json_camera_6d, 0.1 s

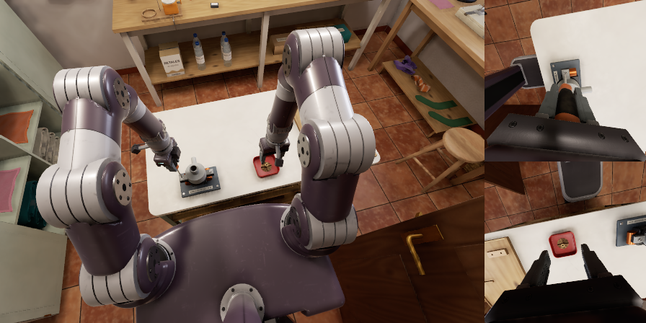R 111 -13 847, 0 46 89, -97 21 -11, 60. L -262 12 840, 0 46 89, 8 -89 46, 30. Base. Head -13 63. Camera 974, 0 -46 -89
{"right": {"position": [0.111, -0.013, 0.847], "rotation": [0.236, 0.863, -0.446, -0.972, 0.209, -0.109], "gripper": 0.060}, "left": {"position": [-0.262, 0.012, 0.840], "rotation": [-0.996, -0.073, 0.041, 0.084, -0.885, 0.457], "gripper": 0.030}, "base": [0.000, 0.000, 0.000], "head": [-0.235, 1.098]}

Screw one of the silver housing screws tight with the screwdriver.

{"right": {"position": [0.110, -0.014, 0.847], "rotation": [0.236, 0.863, -0.446, -0.972, 0.210, -0.109], "gripper": 0.060}, "left": {"position": [-0.262, 0.015, 0.846], "rotation": [-0.957, -0.258, 0.133, 0.290, -0.853, 0.433], "gripper": 0.000}, "base": [0.000, 0.000, 0.000], "head": [-0.235, 1.097]}
